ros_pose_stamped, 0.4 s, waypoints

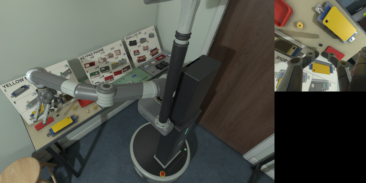R 510 607 91, 7 8 -99, -59 81 3, 6, tips 0 -16 176, 30 125 157, 0 14 178, -30 124 157. Base. Camera -309 568 859, 53 -46 -72, -65 -76 0
pose: {position: {x: 0.5100, y: 0.6066, z: 0.0914}, orientation: {x: -0.307, y: 0.950, z: 0.028, w: 0.043}}
gripper: {position: 0.0065}
thumb: {thumb_x: 0.0000, thumb_y: -0.0160, thumb_z: 0.1759}
index: {index_x: 0.0303, index_y: 0.1250, index_z: 0.1567}
middle: {middle_x: 0.0000, middle_y: 0.0137, middle_z: 0.1779}
ring: {ring_x: -0.0303, ring_y: 0.1243, ring_z: 0.1574}
base: {forward: 0.0000, left: 0.0000, turn_left: 0.000}

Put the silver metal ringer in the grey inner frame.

pose: {position: {x: 0.5123, y: 0.6196, z: 0.0446}, orientation: {x: -0.204, y: 0.979, z: 0.000, w: 0.002}}
gripper: {position: 0.0061}
thumb: {thumb_x: 0.0000, thumb_y: -0.0158, thumb_z: 0.1761}
index: {index_x: 0.0303, index_y: 0.1249, index_z: 0.1568}
middle: {middle_x: 0.0000, middle_y: 0.0134, middle_z: 0.1782}
ring: {ring_x: -0.0303, ring_y: 0.1247, ring_z: 0.1573}
